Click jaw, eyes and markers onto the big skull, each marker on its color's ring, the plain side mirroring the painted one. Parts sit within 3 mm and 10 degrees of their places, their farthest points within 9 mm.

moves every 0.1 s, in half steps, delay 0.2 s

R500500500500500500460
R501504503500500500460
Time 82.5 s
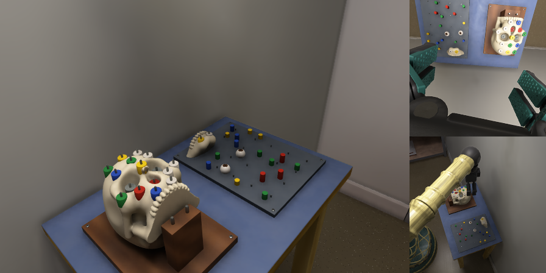C533 R493506360500600500417500444112e612438349

R501512509502500501460
R501532518503498503462
R503554529507494505500
R507576540510494507500e511516524
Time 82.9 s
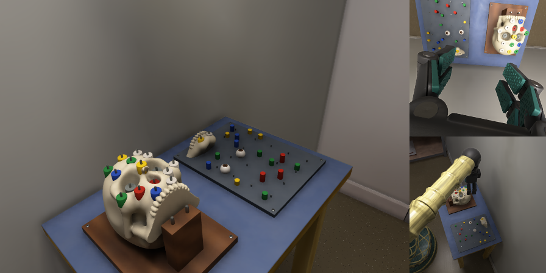C533 R493508362499600501418500443066e612438349

R507588544513494510500e514518528
R507594544513492510500e512518527
R507596544513492510500e508518527
R505596544513492510500e504520526
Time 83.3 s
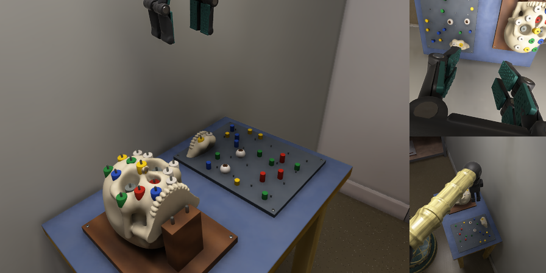C533 R494525370493599508420500439061e614441354

R507596544513492510500e500520524
R507598544513492510500e497518523
R508598543512492512500e493518521
R506598542512492512500e489518519
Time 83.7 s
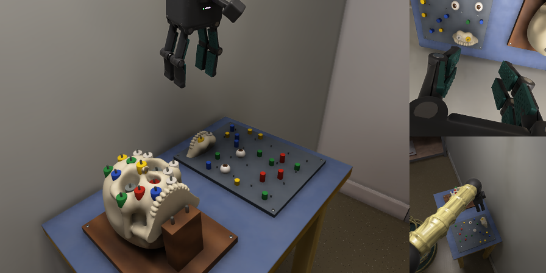C533 R496547380485598517424500435061e615445360

R506596542512492512500e483518519
R508590538513492510500e478514515
R505580533513492510500e473508506
R503562523511494509500
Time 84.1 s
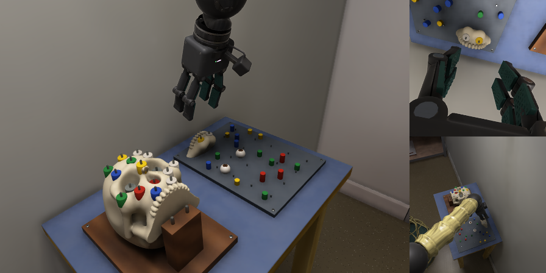C533 R497568390476594524429500430061e612450365

R503540514508496508500
R502518505
R502506501
hold
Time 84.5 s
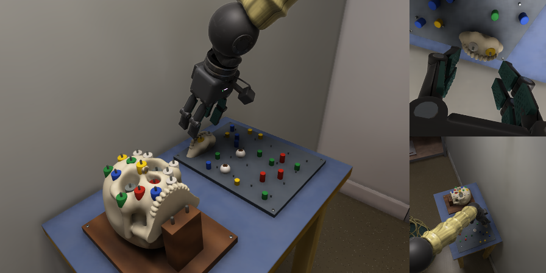C533 R498580394470591529432500427061e607451366

hold
hold
hold
R499510502
R500520500
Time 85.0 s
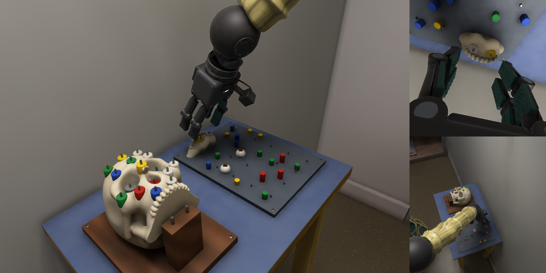C533 R498581394469591529431500427061e606451365

R500522500
R500518500
R500510500
hold
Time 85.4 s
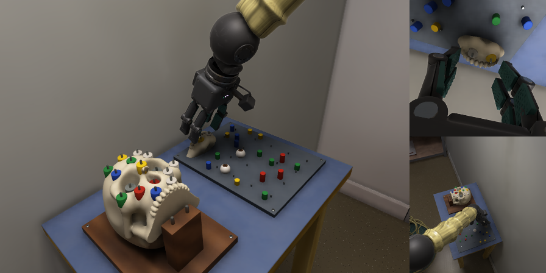C533 R498584394470591529431500427061e604451365

hold
R499500497500502500460
R498500499500502500460
R500500500500500500460
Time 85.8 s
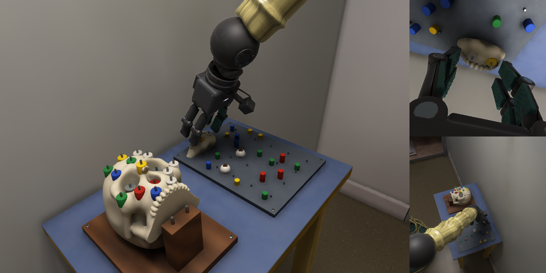C533 R498585395470591529431500427061e602452365

R502500501500500500490
R500498500500500500490e505502504
R500488500500500500490e512500503
R499474497e519494497
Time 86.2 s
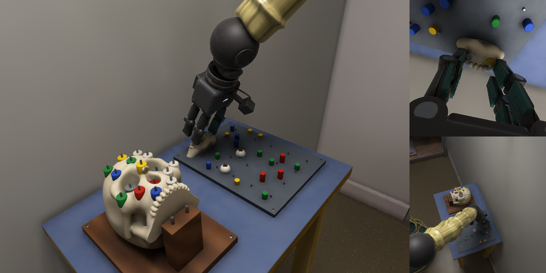C533 R498585394469591529431500428044e602452365

R498454488e526486490
R498440473e532478481
R497428451e531468470
R496426429e524462458
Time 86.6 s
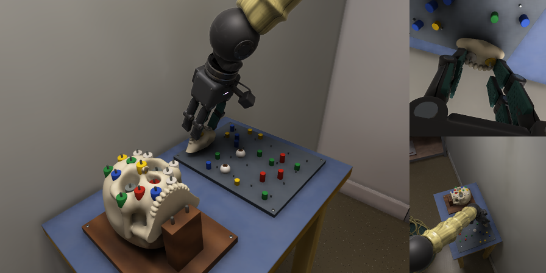C533 R498580394469591529431500428044e606450365

R493430414e517460451
R493436410e513462449
R494440408e511464448
R493444405e509466449
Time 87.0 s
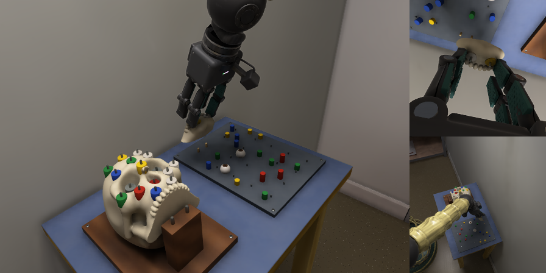C533 R497565379469591529431500428044e611442356

R493450401e504468450
R491454398e501470448
R492458397e499472447
R491464394e495474446
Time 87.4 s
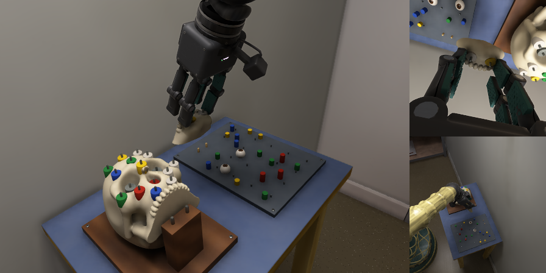C533 R496552359469591530431500428044e613434344

R492474392e491486466
R491486394e486504507
R493506410e476512520
R494526428e463504499
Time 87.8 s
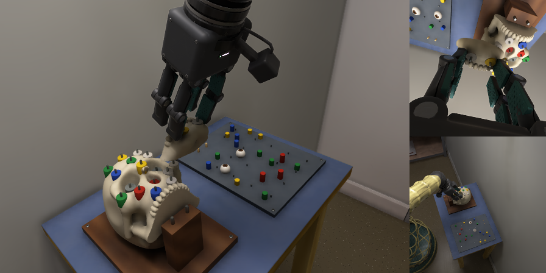C533 R494545335470591530431500428044e612429332

R495546452e457498484
R496556474e455500483
R499550491e465502489
R501532498e478502495
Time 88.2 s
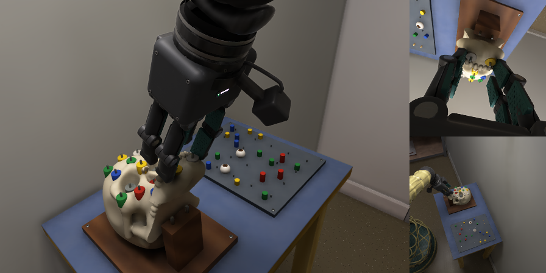C533 R493549320470591530431500428044e605429332

R503514499
hold
R500500500
hold
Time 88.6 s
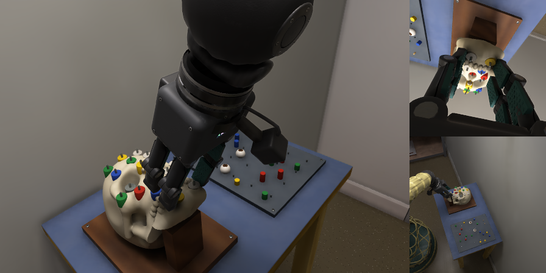C533 R493557318470591529431500428044e599429330

hold
R493498506
R486500512
R490506509
R497510503
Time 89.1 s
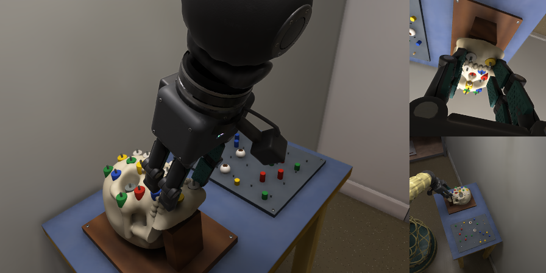C533 R493557319470591529431500428044e599430330

R500510500
R500512500
R500522500e484502497
R500530500e476504496
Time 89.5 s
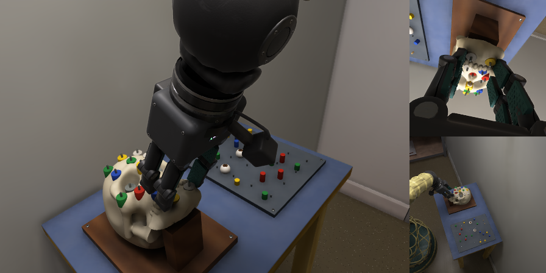C533 R491559320470591529431500428044e597430330

R497530501e475504493
R497530503e473504491
R497532503e475504492
Re478504491
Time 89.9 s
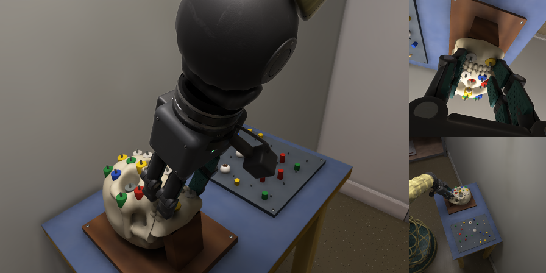C533 R491563320469591529431500428043e594430330

hold
hold
R497516501
R498504499
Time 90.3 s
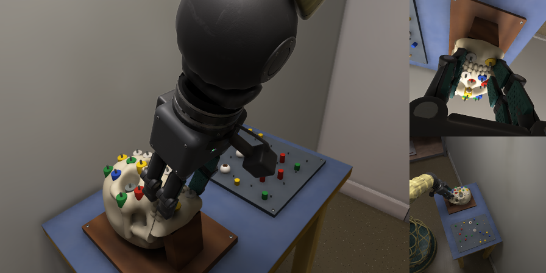C533 R491563320469591529431500428044e594431330

R500500500
R498500499502500501510
R498500499502500501508
hold
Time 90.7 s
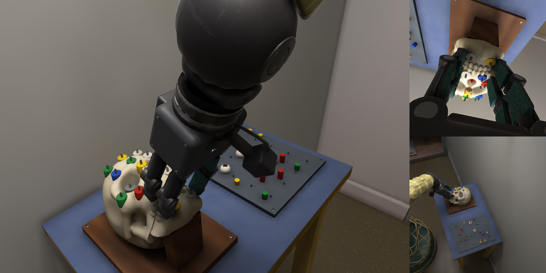C533 R491563320469591529431500428043e595430330

hold
R502498501
R502488501e509502508
R501474503502500501500e521498507
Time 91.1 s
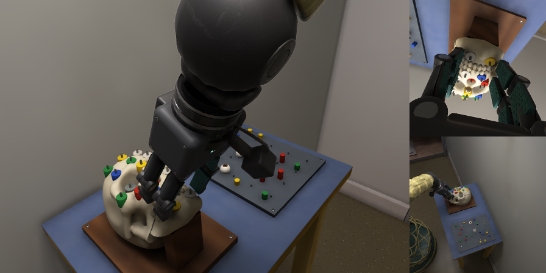C533 R491563320469591529431500428052e594430329

R504456511505498504500e539492500
R509444519508496508479e559498521
R516454539509496510500e566516559
R521476563510498511500e561520561
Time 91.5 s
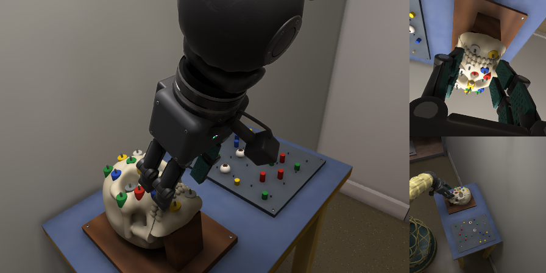C533 R492557321468590531431500427052e599429329

R526504581510496511500e552516542
R530524587512496512500e543512532
R531542590512496512500e529516534
R528556591510496513500e519526547
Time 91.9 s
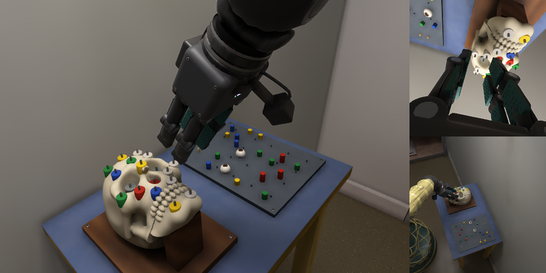C533 R496551334460584536434500425031e613433341

R529564584510498513500e517542566
R530568578510498511500e517560586
R529574575512496512500
R526578572512496512500
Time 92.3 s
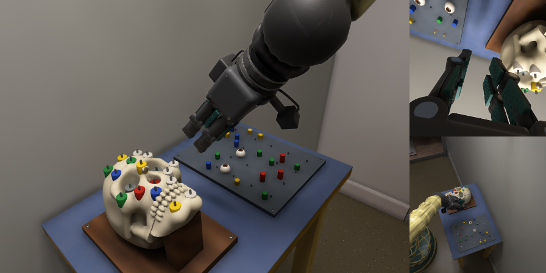C533 R503562353451577541436500423031e618439352

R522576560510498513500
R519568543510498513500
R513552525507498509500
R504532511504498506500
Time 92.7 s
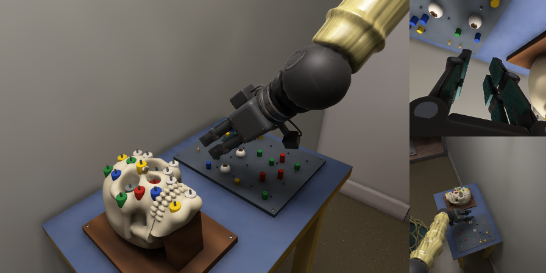C533 R508578369443569545438500422031e623458374

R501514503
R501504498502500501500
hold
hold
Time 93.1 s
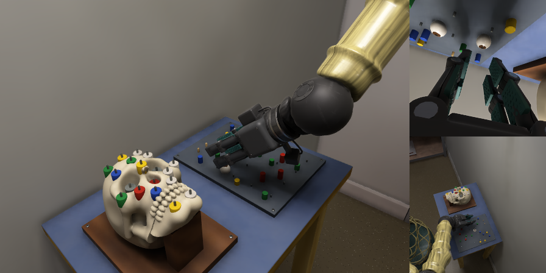C533 R510586372439564546439499421031e626469383

R498510504e491502501
R498522506e488510508
R498522504e488516512
R501516503e493514510
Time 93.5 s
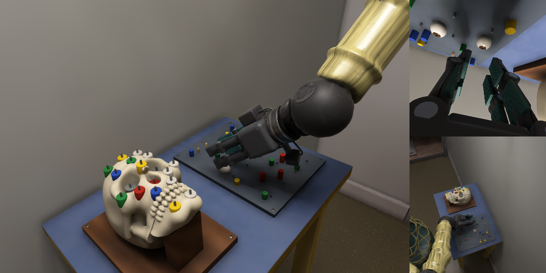C533 R510587373439564547439500421031e625469384

R500508500e498508506
R501504498e499504502
hold
R501500498500500500486
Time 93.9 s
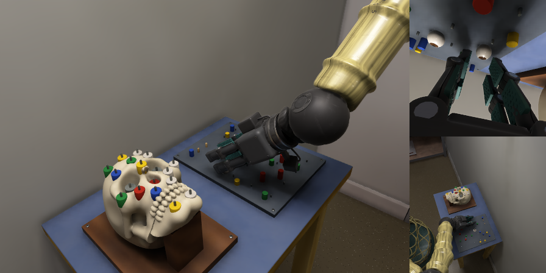C533 R510591373439564547439500421031e623472386

hold
hold
hold
R498498499
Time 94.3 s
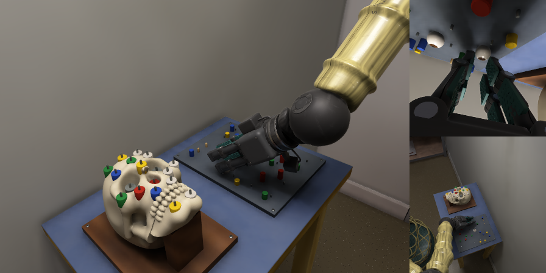C533 R510591373439564547439500421020e623472386

R498492499501498498500
R498484499501494498500
R493472491500486500500
R485460480500478500500
R474448469500470500500
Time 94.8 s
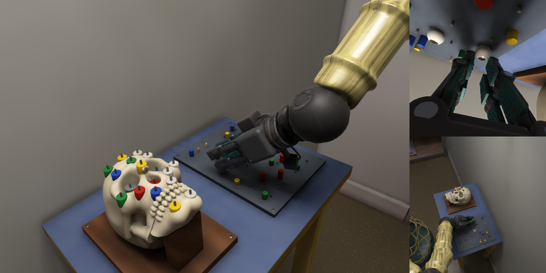C533 R509589373439564546441500420020e624471385

R464436458500466500500e521452461
R460430452500466500500e511444450
R458430447500466500500
R454430445498466499500e506460461
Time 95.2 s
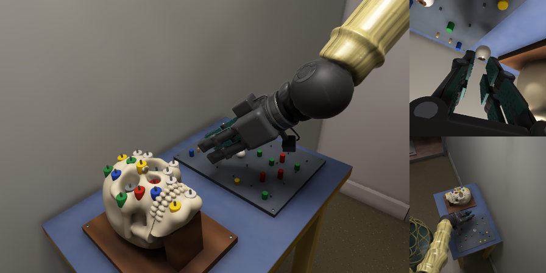C533 R504578367430564532458501409020e630463378

R452432445497466501500e497460462
R451436442499464502500
R449440441500464500500
R450454444500466500500
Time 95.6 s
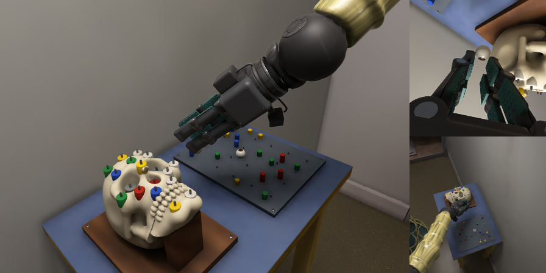C533 R494563355425564513483500402020e629452368

R457472449499466502500
R466494462499466502500
R478512475498468499500
R488522486498476499500
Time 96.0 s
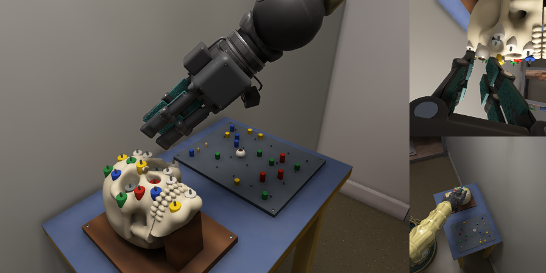C533 R484553342424564494509501400020e623443358

R494522493499484502500
R499514497
R500504500500498500500
hold
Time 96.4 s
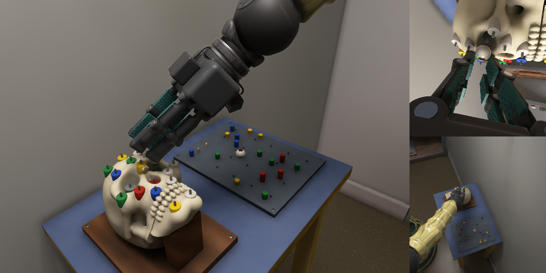C533 R481557339426564479527500404020e618447363

hold
R499504497
R498508495
R498510495
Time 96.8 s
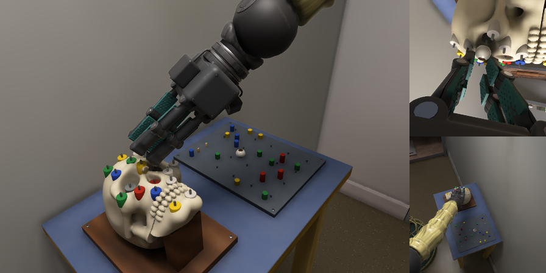C533 R481557338426564478528500404020e618448363

R501512498
R500510500
R500508500
hold
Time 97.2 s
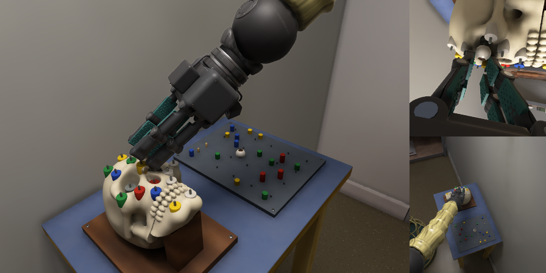C533 R481559338426564478528500404020e617449365

hold
R500502500
R500496500
hold
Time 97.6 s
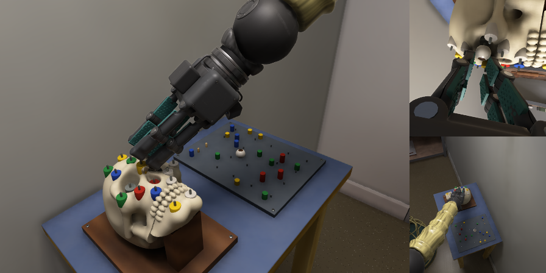C533 R481559338426564478528500404020e617450366

R502498501
R501504503
R499508502
R498508499
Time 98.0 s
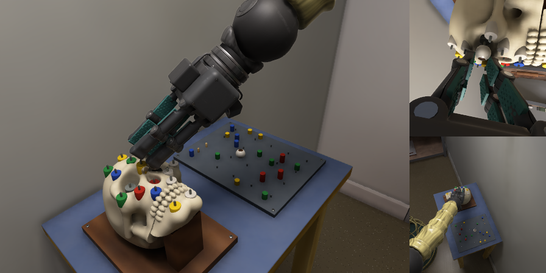C533 R481558338426564478528500404020e617448364

R501506498
hold
hold
R500500500500500500510
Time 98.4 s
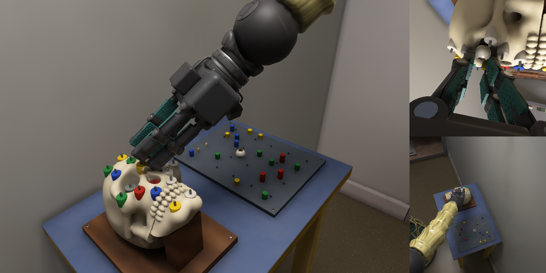C533 R481560338426564478528500404020e617450366

R500498500500500500504
R498490499
R496484498
R496488498
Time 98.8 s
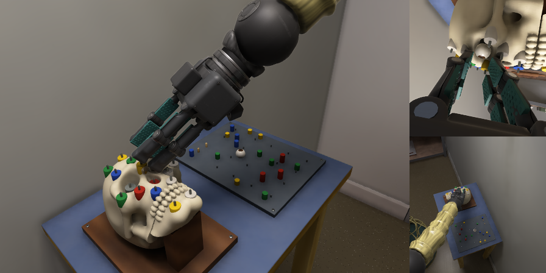C533 R481559338426564478528500404026e618450366

hold
hold
R500500500500500500476
hold
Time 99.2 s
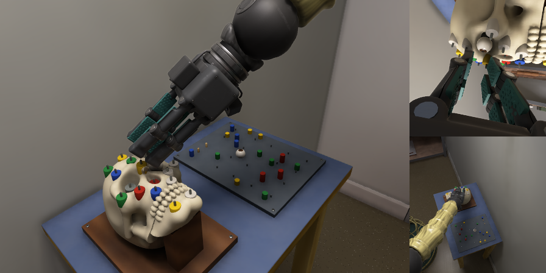C533 R481557338426564478528500404024e618448364

hold
hold
R498502499
R498510499
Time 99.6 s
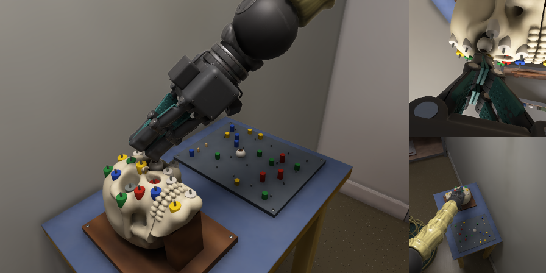C533 R481557338426564478528500404000e618448364

R498522499
R496528498
R496536498
R494538499
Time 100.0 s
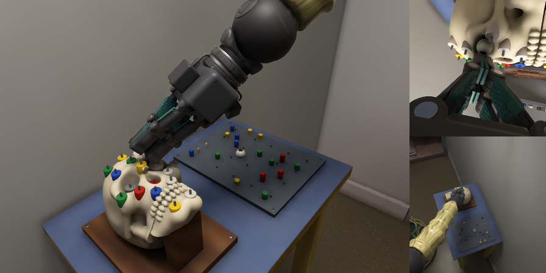C533 R480559338426564478528500404000e617450366

R496534500
R497516501
R500496500
R500492500
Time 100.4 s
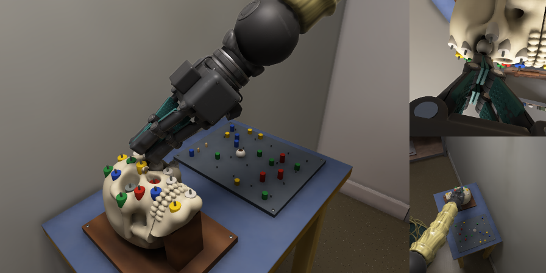C533 R480559338425563479528501404000e618452368

hold
hold
hold
R501492503500502500500
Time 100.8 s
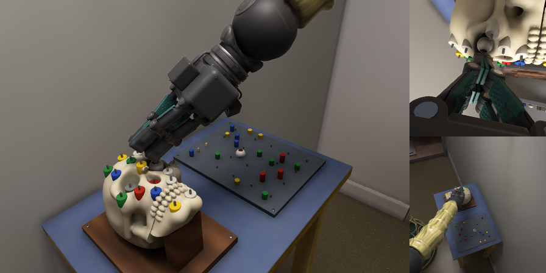C533 R480558338426564478528500404000e617448364

R506482507500506500500
R516484518501514498500
R529492534501524498500
R541506550500534500500
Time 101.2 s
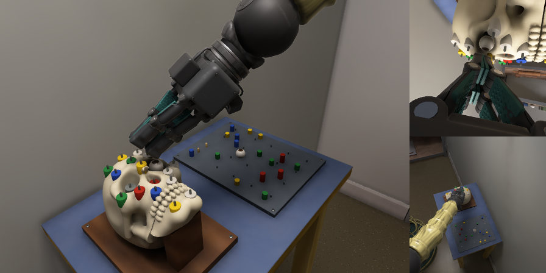C533 R481556339426564480526500403000e619447362

R552522566500538500531e561532535
R559536571500538500500e560542543
R557542570502538501500e554550547
R555546569502538501500
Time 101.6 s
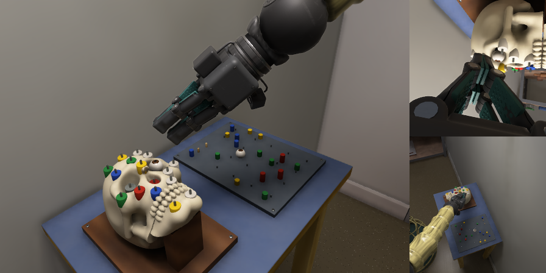C533 R490557349423564497503500400000e629449364

R555548569500538500500
R556552568501538498500e535554541
R553552564501538498500e525550537
R551554563500538500500e519550537
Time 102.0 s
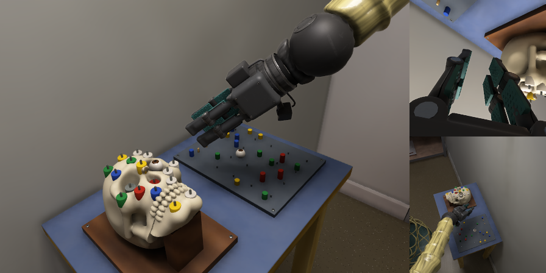C533 R502567365425564519475500403031e641461376

R551556563500538500500
R545552557503538499500
R536542544503536499500
R521530527500528500500
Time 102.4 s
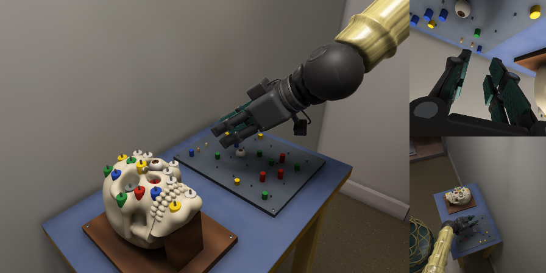C533 R514579379434564539449499414031e646473384

R510520513500518500500
R504510506501510498500
hold
R498500499
